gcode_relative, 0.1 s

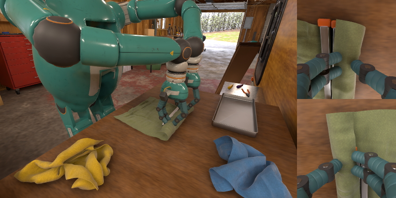R 476 -57 842, -1 0 -100, -100 -1 1, 11, tips 0 -15 146, 12 14 146, -12 13 147. L 476 81 843, 0 0 -100, 100 1 0, 12, tips 0 15 145, 12 -14 147, -12 -14 147. Base. Camera 655 -511 1138, -47 78 -41, 85 53 3

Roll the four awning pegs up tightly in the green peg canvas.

T1 G91 G1 X5.5 Y0.1 Z-1.5 A0.0 B0.0 C0.0 S11.7
T2 G91 G1 X5.4 Y0.1 Z-1.4 A0.0 B0.0 C0.0 S11.5
